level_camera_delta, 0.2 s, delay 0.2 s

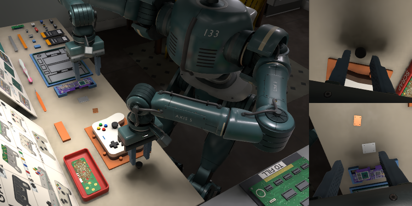R -192 604 865, 0 100 0, -85 0 -53, 60. L -7 679 578, 0 100 0, -85 0 -52, 33. Base. Camera 725, 3 64 77, 100 -5 0

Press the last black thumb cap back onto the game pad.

R500500500500500500501 L499524500 B500500500
